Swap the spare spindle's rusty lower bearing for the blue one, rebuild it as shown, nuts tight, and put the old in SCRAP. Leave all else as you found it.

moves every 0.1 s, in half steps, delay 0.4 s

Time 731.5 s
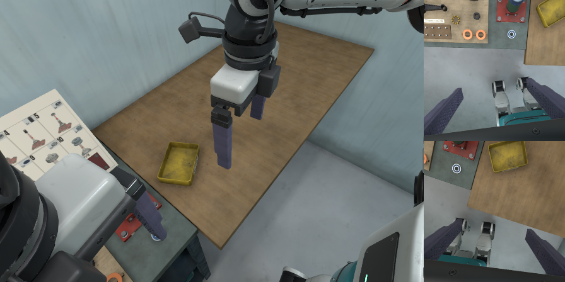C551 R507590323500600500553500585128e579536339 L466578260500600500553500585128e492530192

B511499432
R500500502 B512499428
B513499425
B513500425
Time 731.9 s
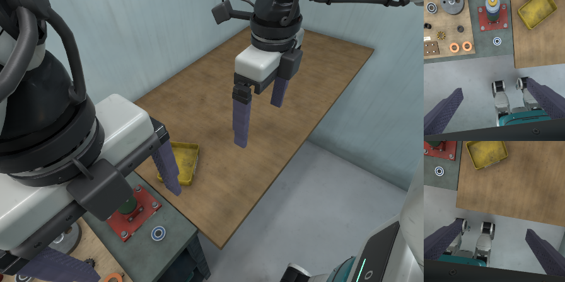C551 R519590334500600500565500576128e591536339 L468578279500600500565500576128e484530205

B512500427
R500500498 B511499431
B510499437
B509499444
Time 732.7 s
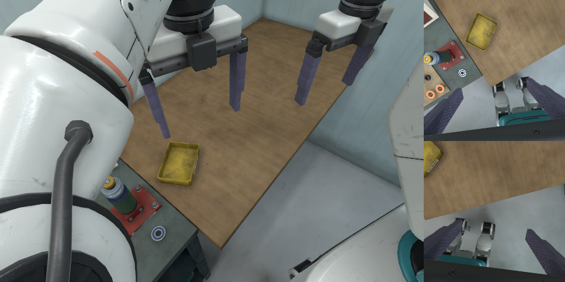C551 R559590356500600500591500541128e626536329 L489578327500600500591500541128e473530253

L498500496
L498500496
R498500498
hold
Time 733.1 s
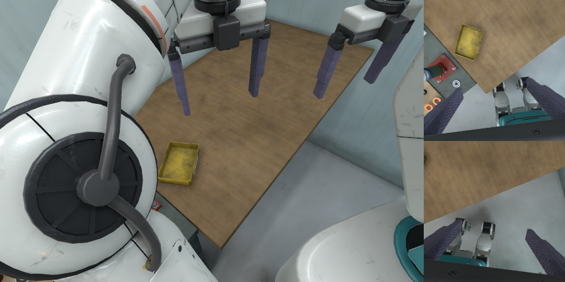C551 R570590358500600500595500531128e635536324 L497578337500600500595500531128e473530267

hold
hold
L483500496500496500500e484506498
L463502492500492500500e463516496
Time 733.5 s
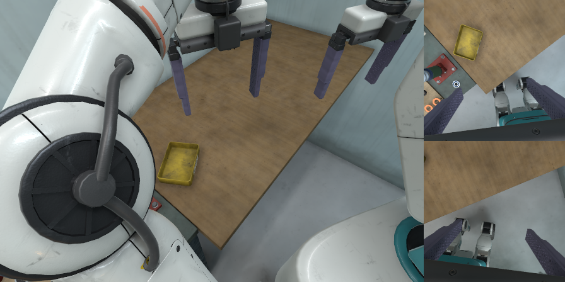C551 R569590358500600500595500531128e635536323 L497578336500600500595500531128e473530268

L438504485500488500500e445526492
L417504479500484500460e442524480
L405508476500484500460e439528474
L399512475500484500460e437534473
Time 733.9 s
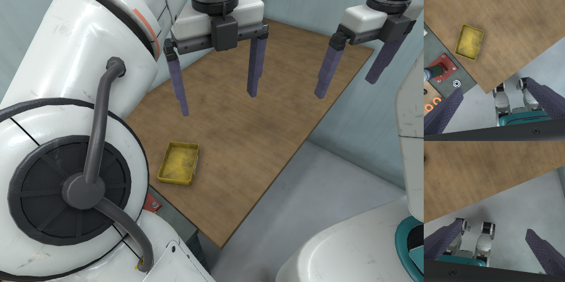C551 R570590358500600500595500531128e635536323 L495578336500600500594500533128e472530267

L397520475498484500460e444532470
L399524475498484500460e454528467
L401528475500484502462e456532469
L403532474500482502500e451544473
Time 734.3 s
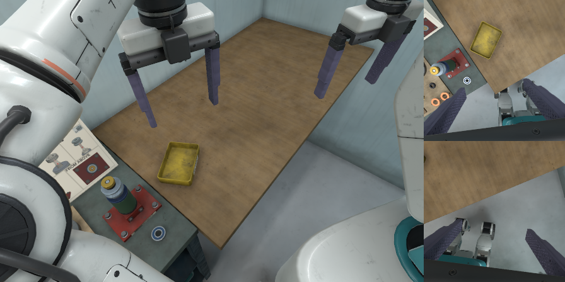C551 R569590358500600500595500531128e635536323 L473580330500600501589499545094e455538261

L405542476498482502500
L409552478500484502500
L419562479500484500500
L428572482500484500500e461554478
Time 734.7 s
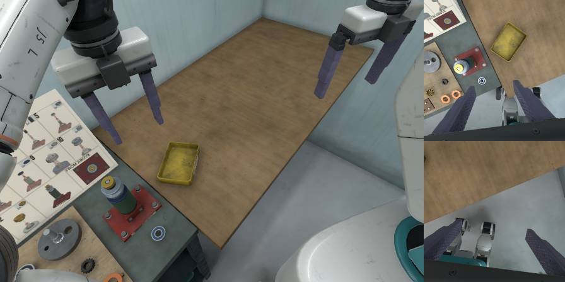C551 R569590358500600500595500531128e635536323 L451586324501600500583499556054e444546254

L444580488500484502500e466552482
L465578492500484502500
L483560496500486502500
L494540499500490500500
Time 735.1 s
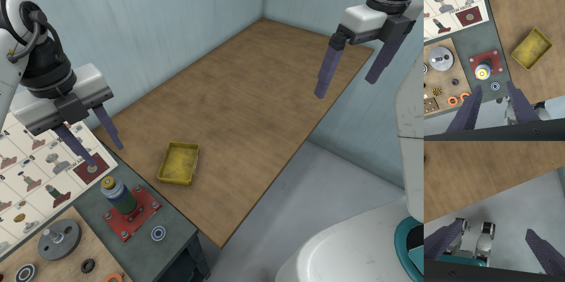C551 R569590358500600500595500531128e635536323 L434598320501600500576499565050e437554250

L500520500
hold
hold
hold
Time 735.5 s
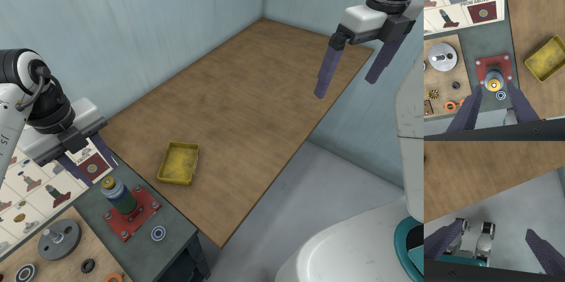C551 R569590358500600500595500531128e635536323 L427613318500600500568500573050e431564245

hold
L502508498
L502516496
L502524496
L500528498e490524497
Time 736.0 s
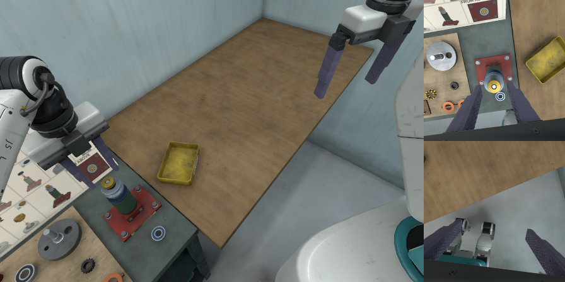C551 R569590358500600500595500531128e635536323 L427614318500600500567500574050e431565245

L500526500
L500520500
L500510500
hold
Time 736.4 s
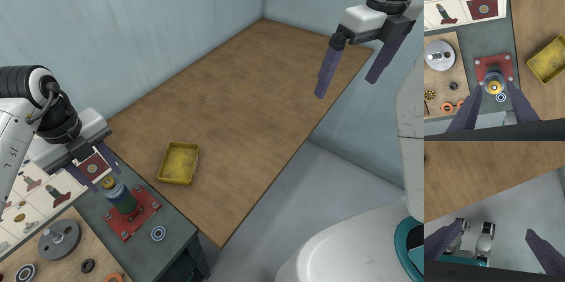C551 R569590358500600500595500531128e635536323 L428618317500600500567500574050e430567244

hold
L502500500500500500460
L502500500500500500460
L500498500500500500460
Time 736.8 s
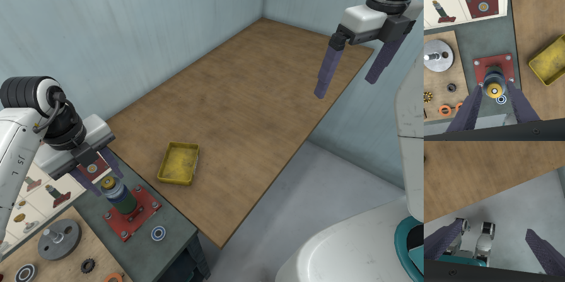C551 R569590358500600500595500531128e635536323 L428622317500600500567500574050e429570244

L500498500500500500460
L500500500500500500471
hold
hold
hold
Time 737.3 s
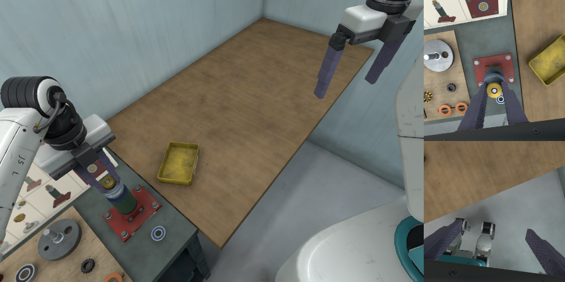C551 R569590358500600500595500531128e635536323 L428622317500600500567500574029e429570244

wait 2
L500500500500456500500
L500500500500410500500
L500500500500394500500e504490500
L500500500500392500500e500498502
L500500500500392500500
L500500500500394500500
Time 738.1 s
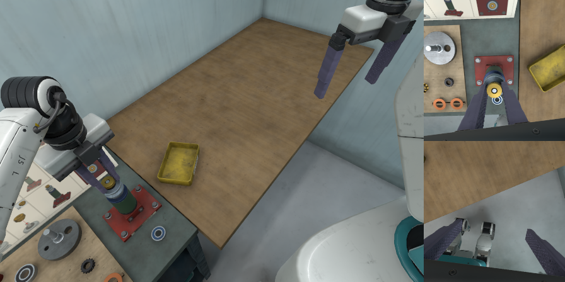C551 R569590358500600500595500531128e635536323 L428622317500600500548500587029e429570244

L500500500500396500500
L500500500500396500500
L500500500500394500500
L500500500500394500500
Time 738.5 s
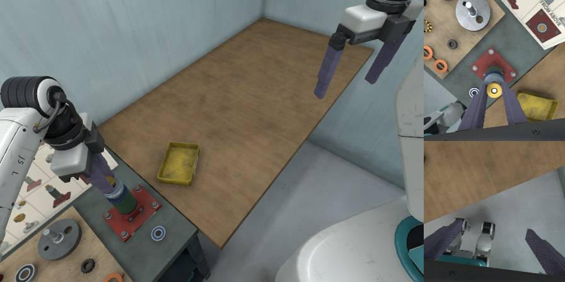C551 R569590358500600500595500531128e635536323 L428622317500600500468500595029e429570244

L500500500500394500500
L500500500500394500500
L500500500500394500500
L500500500500396500500
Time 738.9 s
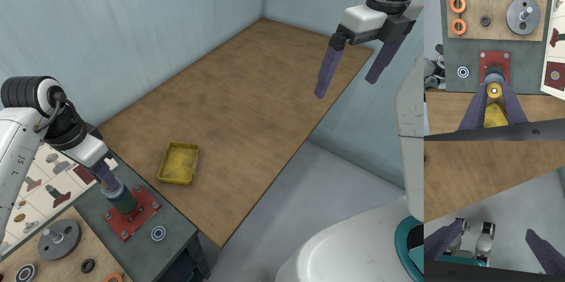C551 R569590358500600500595500531128e635536323 L428622317500600500409500542029e429569244

L500500500500396500500
L500500500500394500500
L500500500500394500500
L500500500500394500500
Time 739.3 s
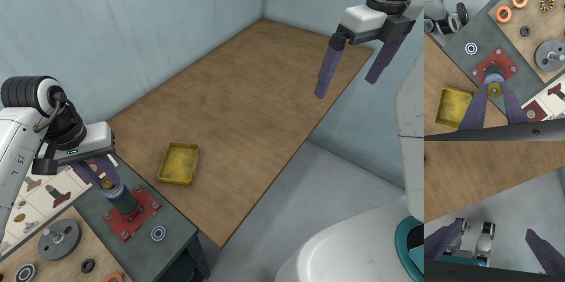C551 R569590358500600500595500531128e635536323 L428622317500600500407500463029e429569244

L500500500500394500500e498508502
L500500500500396500500
L500500500500396500500
L500500500500394500500
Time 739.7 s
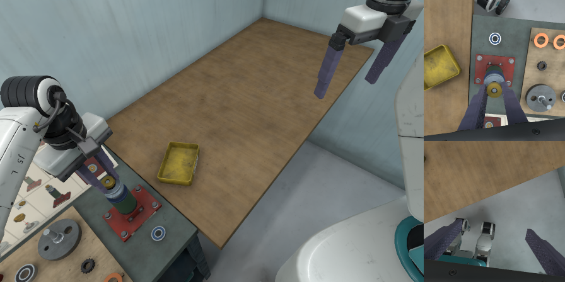C551 R569590358500600500595500531128e635536323 L428622317500600500463500407029e429569244

L500500500500394500500e504490498
L500500500500402500500
L500500500500440500500
L500500500500480500500
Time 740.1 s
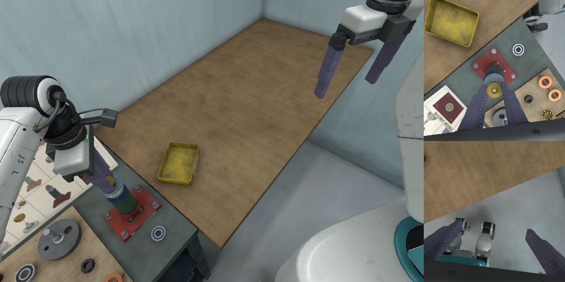C551 R569590358500600500595500531128e635536323 L428622317500600500551500414029e429569244

hold
hold
L500500500500500500511
hold
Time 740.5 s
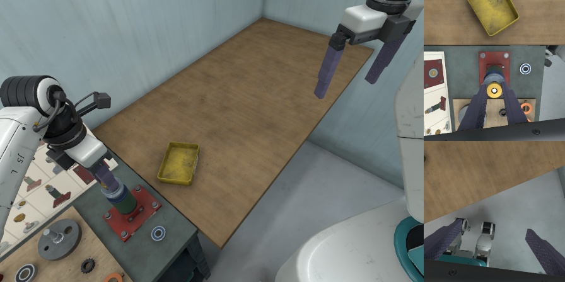C551 R569590358500600500595500531128e635536323 L428622317500600500584500446029e429568243

hold
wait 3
L500500500500508500500
L500500500500546500500
L500500500500584500500
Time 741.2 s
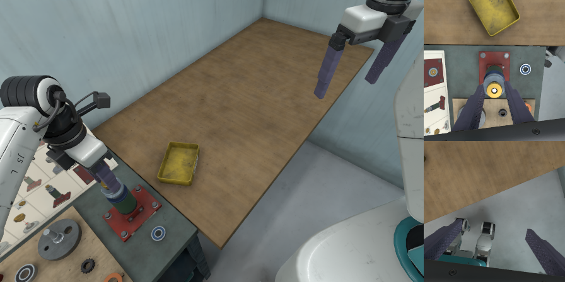C551 R569590358500600500595500531128e635536323 L428622317500600500585500447040e429568243

L500500500500600500500e498504500
L500500500500604500500
L500500500500606500500
L500500500500606500500
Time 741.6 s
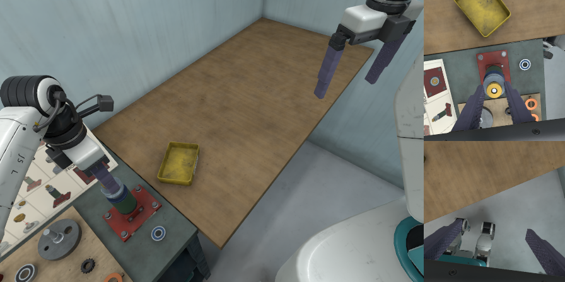C551 R569590358500600500595500531128e635536323 L428621317500600500569500428040e429569244

L500500500500606500500e500500500
L500500500500606500500
L500500500500606500500
L498500500500604500500
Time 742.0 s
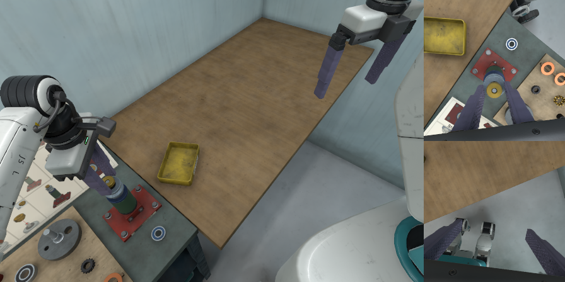C551 R569590358500600500595500531128e635536323 L428622317500600500496500400040e429570244

L500500500500604500500
L500500500500606500500e500500500
L500500500500606498500
L500498500500604498500
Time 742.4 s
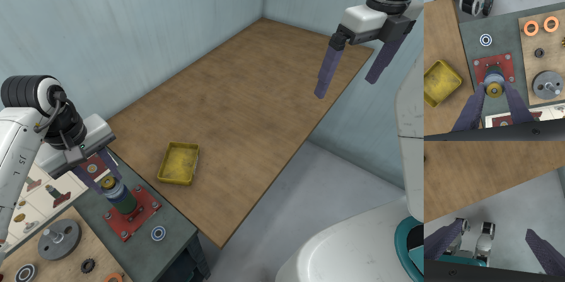C551 R569590358500600500595500531128e635536323 L428622317500600500424500435040e428571244

L500502500500604500500
L500500500500606500500
L500500500500606500500e500500500
L500500500500604500500
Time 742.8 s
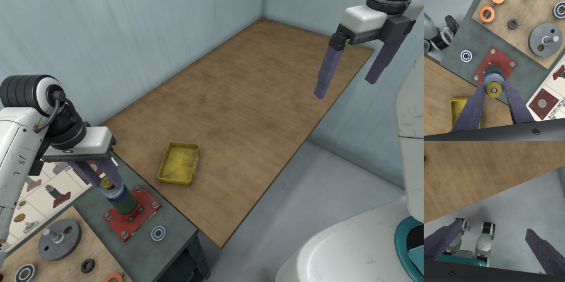C551 R569590358500600500595500531128e635536323 L428621317500600500402500520040e428573245

L500500500500604500500
L500500500500606500500
L500500500500606500500e500500502
L500500500500606500500
